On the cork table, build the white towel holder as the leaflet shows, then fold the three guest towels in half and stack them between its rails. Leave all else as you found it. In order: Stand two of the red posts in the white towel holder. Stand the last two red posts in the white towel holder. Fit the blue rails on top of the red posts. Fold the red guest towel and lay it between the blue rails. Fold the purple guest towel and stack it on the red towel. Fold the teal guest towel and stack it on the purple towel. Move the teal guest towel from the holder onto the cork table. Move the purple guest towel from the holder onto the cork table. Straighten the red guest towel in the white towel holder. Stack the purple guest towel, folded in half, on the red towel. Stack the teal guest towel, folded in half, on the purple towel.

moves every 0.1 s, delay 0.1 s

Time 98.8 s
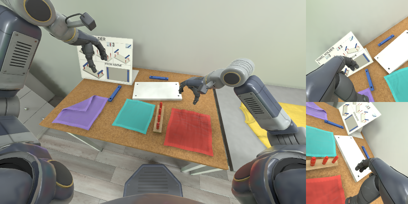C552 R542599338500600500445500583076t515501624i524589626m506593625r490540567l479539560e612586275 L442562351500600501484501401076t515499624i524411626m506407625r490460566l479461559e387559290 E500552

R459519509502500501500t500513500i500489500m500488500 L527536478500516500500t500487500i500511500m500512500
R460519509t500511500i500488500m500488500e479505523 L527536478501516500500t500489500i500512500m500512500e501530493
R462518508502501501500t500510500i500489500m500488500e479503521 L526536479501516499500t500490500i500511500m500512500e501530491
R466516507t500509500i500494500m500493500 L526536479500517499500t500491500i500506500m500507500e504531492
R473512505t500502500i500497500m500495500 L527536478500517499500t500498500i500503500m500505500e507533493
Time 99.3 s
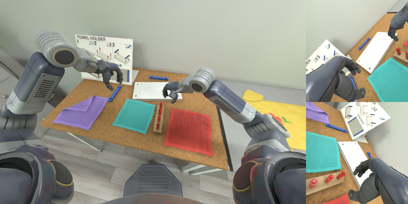C552 R521610343499600503445497584038t515519624i524571626m506574625r490540567l479539560e601590288 L457582340501600502456502410038t515481624i524429626m506426625r490460566l479461559e387576286 E500552

R483508504t500503500m500497500 L527536478501516499500t500497500m500503500e511536492
R492503501i500497499l500500499 L527536479501516500500i500503499
R498500499t501511497i499494498m500495498r500500498l500500498 L527536479501516500500t501489497i499506498m500505498r500499498l500500499
Rt500503499i500498499m500498499r500500499l500500499 L525534479501515499500t500497499i500501499m500502499r500500499l500500501
Rt500499500i500502500m500501500 L523531481500514499500t500501501i500498501m501499501l500500501
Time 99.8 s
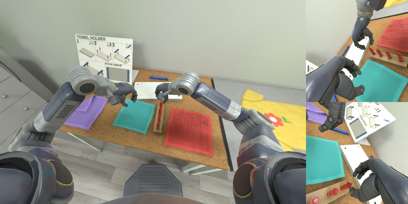C552 R512614345498600503445496584025t515526624i524566625m506567625r490540566l479539559e596590293 L471603329502600502430503429025t515474624i524434625m506433625r490460566l479461559e392594281 E500552

Ri500504501m500502501r500500501l500500501 L518524486500511500500m501498501r500500501
L512516490501507500500
L506508494
L502502498500501500500
hold
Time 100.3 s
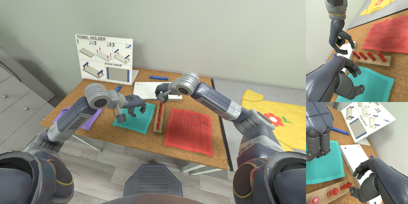C552 R512614345498600503445496584027t515526624i523568625m506568625r490540566l478539560e596591293 L480614322504600503419505442027t515475625i524432626m507432625r490460566l479461560e396602277 E500552

hold
hold
hold
L499499498
hold
hold
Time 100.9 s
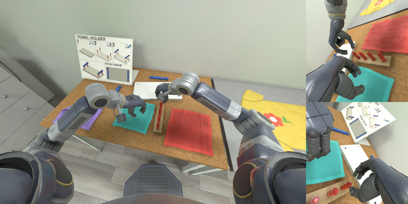C552 R512614345498600503445496584027t515526624i523568625m506568625r490540566l478539560e596591293 L480614322504600503419504442027t515475625i524432626m507432625r490460566l479461560e396602277 E500552

hold
R500507499t500504500i500496500m500495500
R501514498
R501516498i500496500m500495500
R500514499t500503500i500496500m500495500
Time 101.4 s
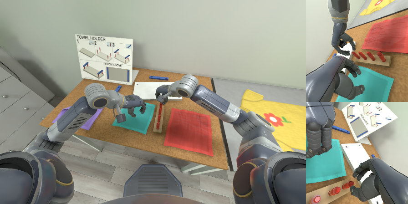C552 R512618345498600503445496584020t515529624i523564625m506563625r490540566l478539560e596593292 L480614322504600503419504442027t515475625i524432626m507432625r490460566l479461560e396602277 E500552

R500509499i500496500m500495500
Rt500503500i500496500m500495500
Rt500503500i500496500m500495500
Ri500496500m500495500
Rt499503500i500495500m500495500
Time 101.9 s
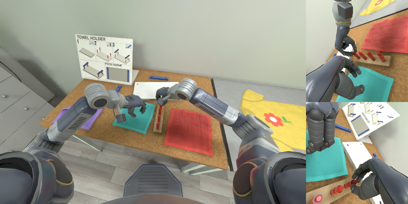C552 R512621345498600503445496584010t516533624i523559625m506556625r490540566l478539560e596595290 L480614322504600503419504442027t515475625i524432626m507432625r490460566l479461560e395602277 E500552

Rt499503501i500495500m500495500
Rt500499501i500495500m500499500
R500498499t500501500i500499500m500498499
R500493499t501507498i500498499m500497498r500500499l501500499
R500487499t501511497m500496498r500500497l501500497
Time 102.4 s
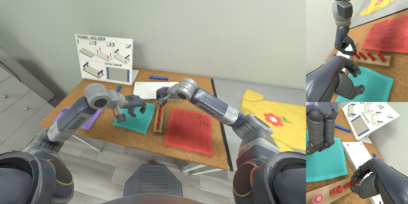C552 R512621345498600503445496584006t515532625i524554626m506553626r490540566l478539560e596595290 L480614322504600503419504442027t515475625i524432626m507432625r490460566l479461560e395602277 E500552

R500485499t501510497i499497499
R500486499i499495498m500494497r500500497l501500497
R500491499i498492497m500497499r500500497l501500498
Rr500500497l500500498
Rm500500501r500500497l500500498
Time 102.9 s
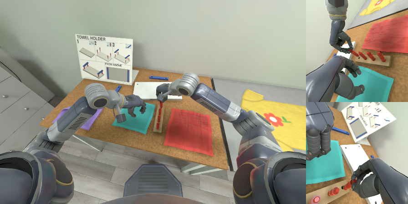C552 R512615345498600503445496584000t514536624i524555626m506548624r490540562l479539555e595592292 L480614322504600503419504442027t515475625i524432626m507432625r490460566l479461560e396602277 E500552

hold
R500498499t503510497i498492497m500499500r500501498l500501498 L502499500
R501491500t504518493i497488495m499495497 L510499503500498500500
R503484502t505525489i496484493m499492495e503489504 L520500507500495500500e511495521
R513484509i496483493r500501498l500501499e507488501 L533500512500492500500e520492533
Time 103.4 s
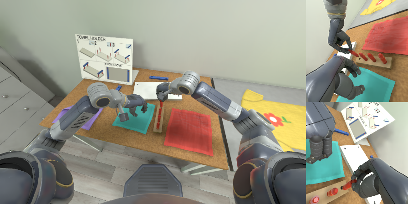C552 R512612346498600504445496584000t514538623i524555626m506546623r490540559l479540553e596591293 L483614323504600502420504440027t515475625i524432626m507432625r490460566l479461560e397602279 E500552

R525488519t505522491m499493496e511492495 L543500515500489500500e531492540
R533495525m499492496l500501499e513497490 L548499517501488500500e538491541
R537500528t505518493i494484493m500494497r499501499l500501499e512499489 L546499516501489500500e540491536
R538502529t502510496i497495498m502497498e510499491 L536499512501491499500e533493525
R537502529t502513494i497492497m500496497r500501499e508499493 L524499508501494499500
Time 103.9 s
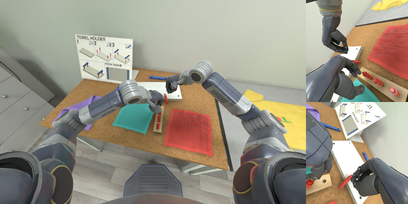C552 R528609357498600503445496584000t516545621i524549624m505544622r490542557l478542551e600587290 L505614332502600503433504426027t515475625i524432626m507432625r490460566l479461560e413597299 E500552

R534501527501500500500t502517492i497489495m499494496r500501499e505498496 L511499504
R531501525t502521490i496486494m499492495r500501499e503497498 L502499501500499500500
R524501519t503523488i495486493m500491494
R516500512t503526485i494485492m498489493
R508500505t503523487i494486493m499491494r500501499l500500499
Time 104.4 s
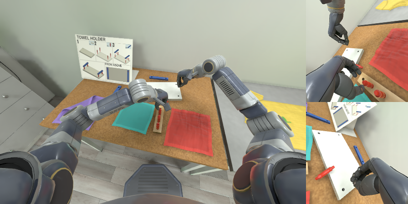C552 R544610371498600504445496583000t516547621i524550625m505544622r490543556l478542551e603586288 L510614334503600503436504423027t515475625i524432626m507432625r490460566l479461560e420595303 E500552

Rt502514492i498488495m499495497r500501498l500501498
R499499499t500506496i499493497m499499499r500501498
R499499499t499500499i497498500m500501501
Rt499492503i500506503m501500500
Rt498479506i500524505m500495489r500499501
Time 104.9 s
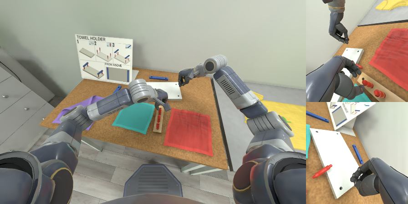C552 R546610372498600504445495584000t516549619i525550625m504544622r490544554l478543549e603586288 L510614334503600503436504423027t515475625i524432626m507432625r490460566l479461560e420595303 E500552

Rt496459507i497542502m501494469r500499503l500499501
Rt495450503i493546497m500500459r500497506l502496504
Rt499460498m500505470r500498509l502496507
Rt502477497i496519495m501506485r500499506l501498506
Ri496510496m501503495r500500503
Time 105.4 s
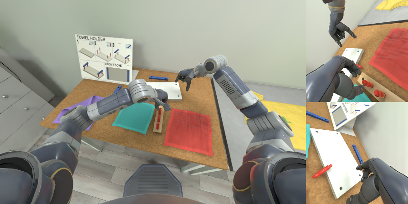C552 R546610372498600504445496584058t513496624i519598627m505542578r490541562l479539555e603586288 L510614334503600503436504423027t515475625i524432626m507432625r490460566l479461560e420595303 E500552

Rt501493498r500500502l500500502
Rr500500502l500500502
Rt500498499r500500502
Rm500500499r500500502l500500502
Rt501501501
hold
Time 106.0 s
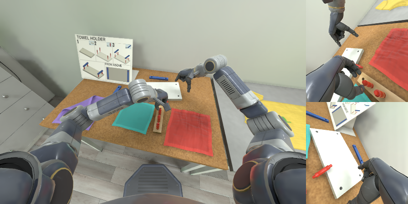C552 R546610372498600504445496584070t514487622i516602625m506544575r490541565l479539558e603586288 L510614334503600503436504423027t515475625i524432626m507432625r490460566l479461560e420595303 E500552

hold
hold
R497500498500497500500t500503501i499497500 L499507499t500494500i500504500m500503500
R493501497499493500500t500511501i499489500 L499515499t500493500i500506500m500505500
R488501497499488500500t500511501 L499517500t500493499i500506499
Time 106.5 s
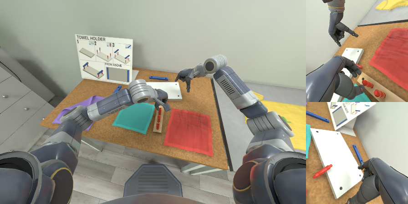C552 R545610372498600504444496583068t515489623i516600625m506544574r490541566l479539559e603586288 L510615333503600503436504423026t515474625i524433626m507433625r490460566l479461560e419596302 E500552

R485501496499485500500t500512500i500493499 L499514500t500494499i500506499m500505500
R484502496498483500500t499511500i500491500 L499508499t500495500i500505500m500505500
R483503495498482500500t499512500i500488500 Lm500505500
R482503495499482501500t500512500i500489500 Lt500497500i500504500m500505500
R483503495499483501500t500511500i500489500 Lt500495500i500505500m500505500
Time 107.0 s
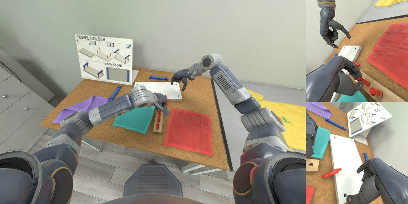C552 R538612370497600500423498564041t515507625i515583626m506544574r490541566l479539559e599586293 L510622334503600503436504423008t515464625i524442626m507441625r490460566l479461560e419600299 E500552

R483503495498483500500t500510500i500495500e488494513 Lt500499500i500505500m499500500
R483503495498482500500t500508500i500495500 Lt500497499i500501500m499502499
R484503496498482500500t500502500i500494499r500500499 Lt500493498i499502499m499504498r500500499l500500499
R486503496498483500500t500501500i500497500r500499500 L500499499t501490497i499502498m500505498r500500497l501500497
R489503497498483500500t500502499i500496499 L500493499i499503498
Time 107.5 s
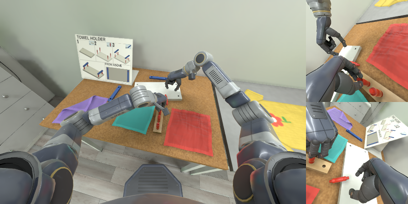C552 R529614368497600496406499534022t515521625i515572626m506543574r490541566l479539559e592584299 L510621334503600503436504423004t515463625i524445626m506443625r490460566l479461560e419600299 E500552

R490505497498482501500t501507499i501493499m500500498r500500499l500500499 L499487499i499504498m500505498r500500497l501500497
R490509497499483501500t500501500i500501500m500500501r499500500l501500500 L499485499t500492497r500500497l501500497
R490513497499484500500m500500501 L500485499
R493515497499484500500r500500501l500500501 L500491499r500500497l500500498
R496516498499484500500 Ll500500498
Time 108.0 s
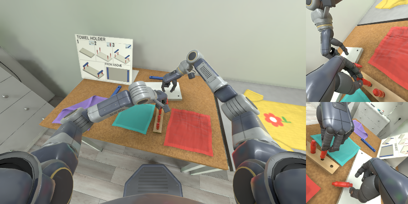C552 R523619366498600492400498503018t515524624i516570625m506543574r490540566l479539559e582582306 L510616333503600503436504423002t516462624i524445625m506444625r490460561l479461555e420597302 E500552

R499513499499488500500 Lt499492498r500499497
R500508499499492500500
R500504499 Li499504499l500499499
hold
Lr500499499l500499499
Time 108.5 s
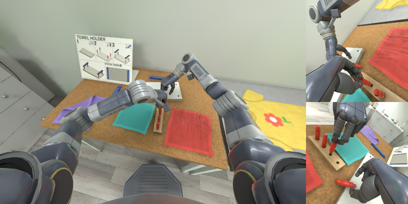C552 R522625366500599489401498483020t515522624i515572625m506543574r490540566l478539560e575581309 L510615333503600503436504423002t516462625i524445625m506444625r490459558l479461553e420597302 E500552

R500499498 L500499499
hold
Lr499499499l500499499
R500501499 L500498499t500489496i499505498m500506498l500499500
R500507499 L499490499t501481493i498509497m500509496r500499500e499492505
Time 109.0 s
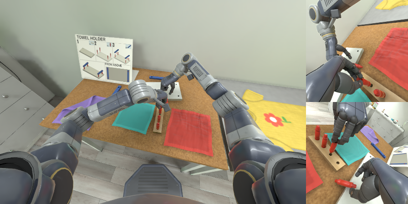C552 R522625366500599490401498483020t515522624i515572625m506543574r490540566l478539560e575581309 L510615333503600503436504423002t516462625i524445625m506444625r490458557l478459552e420597302 E500552

R501512499500499499500e497500501 L497483502t502474488i497513495m499513493
R501513499 L486483512500499500500r500499500
R500510499 L475488522500498500500m499514493l500500499
R499510498 L467495529500498500500t501476489r500500499
R499508499 L464500532500498500500m499515493
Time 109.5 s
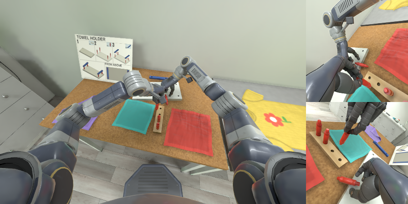C552 R522630366501599489402499482020t515522624i515572625m506543574r490540566l478539560e575582309 L504608339502600503437504422000t516459624i524447625m506444625r490457557l478459552e416592303 E500552

R500505499 L463502533500498500500
L463502533500498500500t501473487i497513494m499517491e483498490
L463501533501497500500t504477487i497512494e485496492
L464501533501497500500t504475485i496514493m500511493e488496494
L465502531500498500500t503475485i496516492
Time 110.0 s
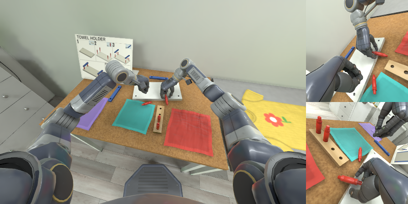C552 R523633366501599489402499482020t515522624i515572625m506543574r490540566l478539560e574584308 L484609358502600503440504420000t517450621i524449624m506452623r490457556l478459551e407592297 E500552

L468501529500498500500
L480500518i494514493
L493500505i497519491m499511493
Lt503478487i498519492m499510495r499499499l500499499
Lt502486492i499513495m499506497r499499498l500499498
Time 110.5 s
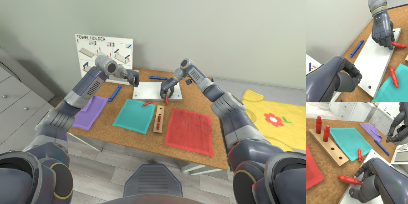C552 R523633366501599489402499482020t515522624i515572625m506543574r490540566l478539560e575584308 L471610370503600503443504418000t516449620i522446625m506452622r490457556l478459551e404591296 E500552

Rt500504500i499497500 L500499499t501495496i498505498m500502499
R500498499t500506500i499495500 Lt499504500i498499501m500498501r500499498l500499498
R500497499i500495500 Lt499509502i500497501m501495503r500499499l500499500
Rt500505500i500494500 Lt498508502i500498501r500501502l501501502
R500497498t500504500i500494500 Lr500502504l502502504
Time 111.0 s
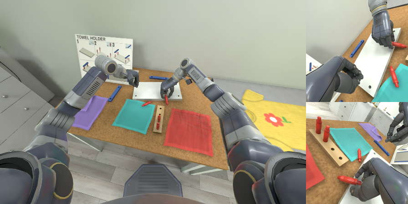C552 R523632366501599489402499482013t515527624i515568625m506543574r490540566l478539560e575583309 L471610370502600503443504418000t516451620i525448625m505452622r490456554l477457549e404591296 E500552

R500492498t500504500i500494500 Lt498507502r500502505l501502504
R501486499t500504500i501494500 Lm500496502l501501503
R501484499t500504500i501494500 Ll500501502
R500484499t500504500i501494500 Lr500500501
R500489499t500504500i501494500 Lt497512503i500501500m500497503r500502507l501501506
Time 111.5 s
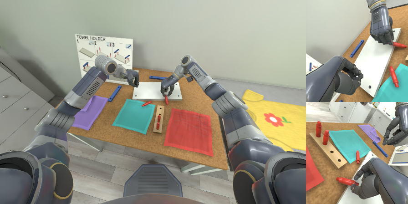C552 R523628366501599489402499482003t515533624i516559626m506543574r490540566l478539560e575582309 L471610370502600503443504418000t516454620i525446626m505451623r490458559l478460554e404591296 E500552

R500495498t500505500i501494500 Lt498508502i500502500l501501506
Rt500505500 Lr500501505
Rt500505500i500497499 Lt500501501i499502500m500501500
Rt500502499i500497499
Rt500505498i500494498m500500499r500500498l501500499 Lt500504502i500494502m500503497
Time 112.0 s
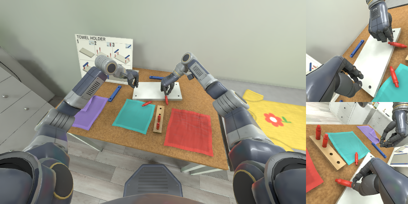C552 R523625366501599489402499482000t515539625i517552626m506543574r490540566l478539560e576581309 L471610370502600503443504418000t514463623i525448626m505448626r490460566l479461560e404591296 E500552

Ri501494498m500500497r500500497l501500497 Lt501515503i501477503m499510486
Rr500500497 Lt501533502i497460501m500513467
Rm500500497r500500497l500500498 Lt501539499i492456497m499505457
Rm500500497r500501498l500501498 Lt501530498i492467495m501498466
Rr500501498 Li495481496m502495483
